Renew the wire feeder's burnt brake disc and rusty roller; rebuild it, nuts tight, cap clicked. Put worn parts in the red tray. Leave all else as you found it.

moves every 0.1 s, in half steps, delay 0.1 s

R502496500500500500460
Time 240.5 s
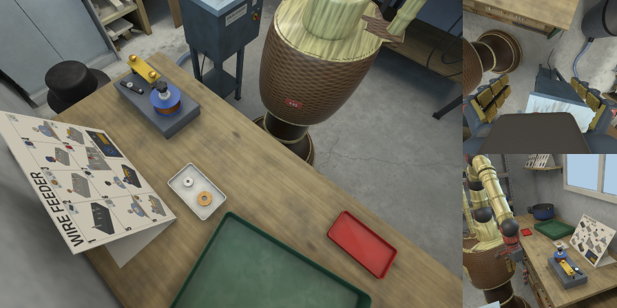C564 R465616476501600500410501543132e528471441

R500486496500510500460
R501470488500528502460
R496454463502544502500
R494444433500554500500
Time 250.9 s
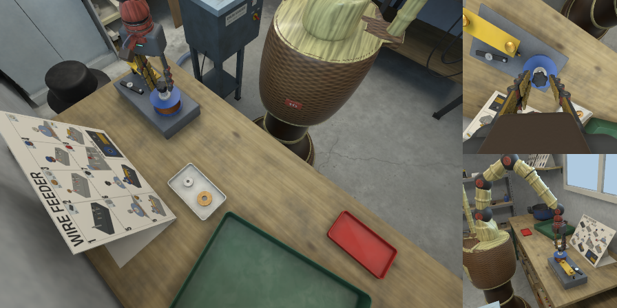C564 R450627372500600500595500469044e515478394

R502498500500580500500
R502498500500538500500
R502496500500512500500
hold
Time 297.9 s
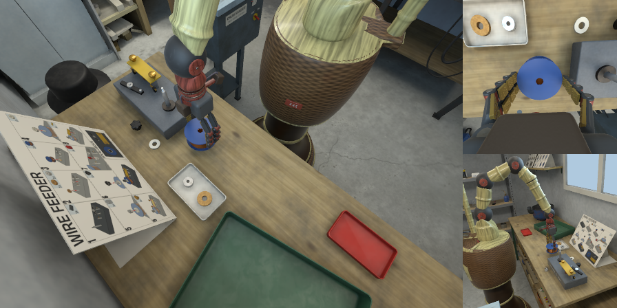C564 R480649343500600501428500570098e521487373

R504536502
R502512502
hold
R502498502
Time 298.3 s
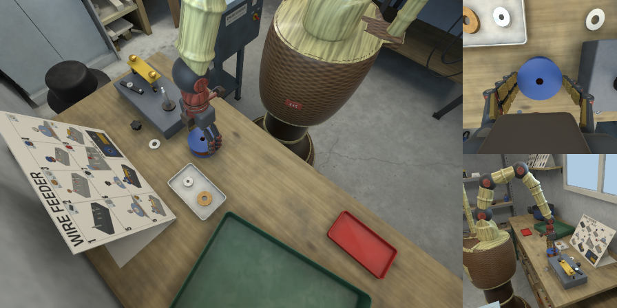C564 R481658343499600500428500570098e517493370

hold
hold
R502494500500500500500
hold
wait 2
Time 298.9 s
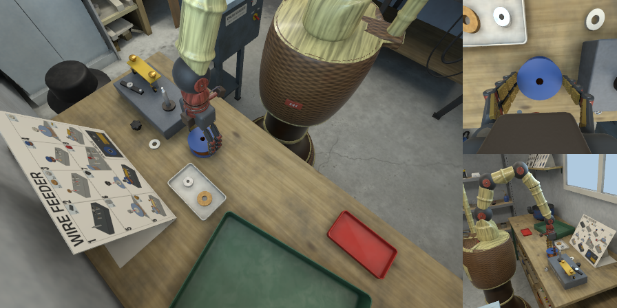C564 R481658343500600500428500570098e517493370

R502498500500500500513
hold
hold
hold
R502496502
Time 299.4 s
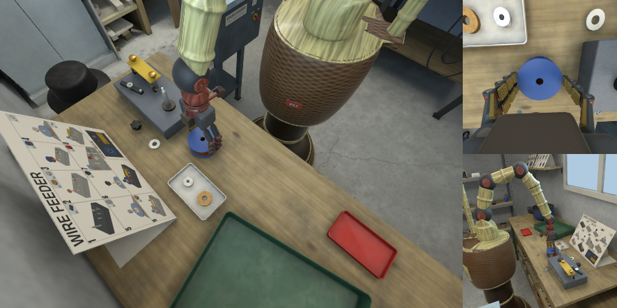C564 R481658343499600500428500570100e516494370

hold
hold
hold
R504478502500502500500
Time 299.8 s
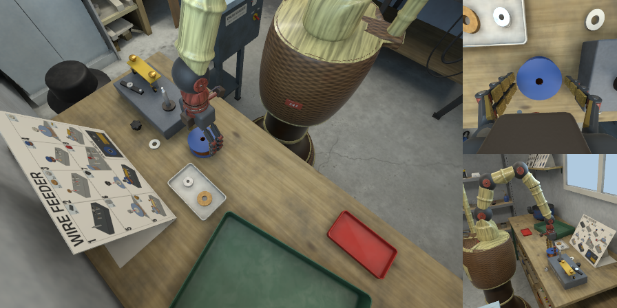C564 R480658343500600500428500570111e516494370

R502454504500508500460
R490418515500528500460
R478396532500552498460
R454388551498574500500
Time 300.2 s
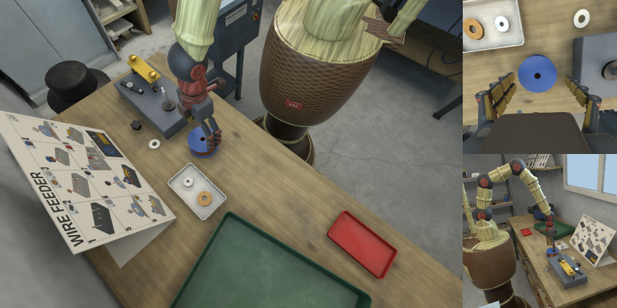C564 R480650344500600500434500575111e520488373

R439398574500588498500
R427410588502598498460
R421424596502606498460
R416436601502610498460
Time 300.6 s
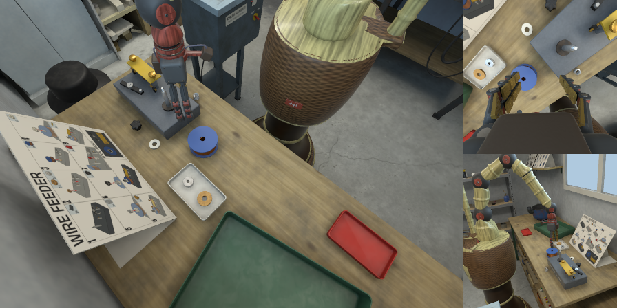C564 R467628359500600499495501600087e524476387

R413446605502612500460
R411462609502610500463
R411480609502608500500
R420514600502602500500
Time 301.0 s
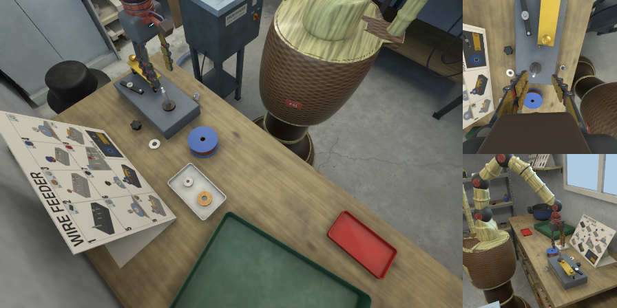C564 R449619380500600499566501575050e520474398

R432540581502594500500
R460556552502580500500
R481550524502566502500
R499530508502540502500
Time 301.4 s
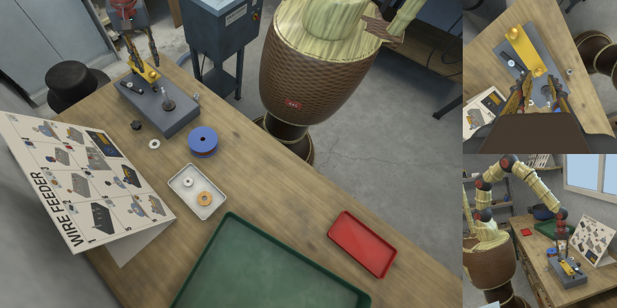C564 R437627394501600499597499524036e509481405

R504510502
hold
hold
R500510500
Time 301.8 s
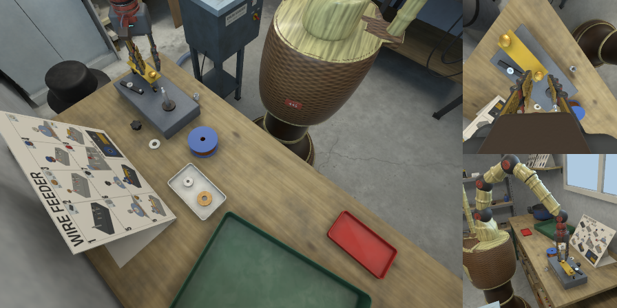C564 R437630394500600500599500512036e507483405

R500522500
R502530500
R500526500500500502477
R502516500
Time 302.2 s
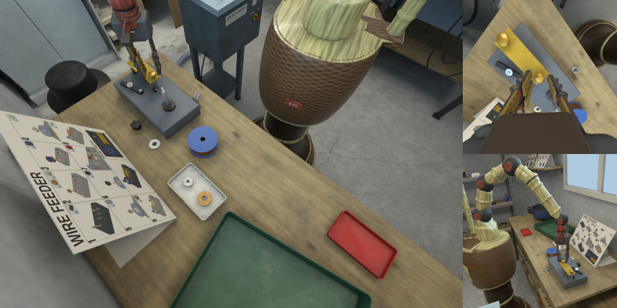C564 R436635394501600500599499512036e505485404

R504504500
hold
hold
hold
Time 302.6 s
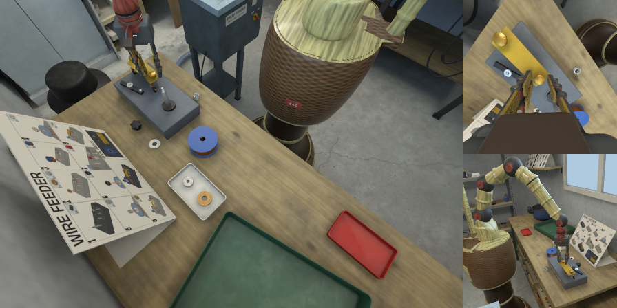C564 R437636394500600500599500512032e504487404

hold
hold
hold
hold
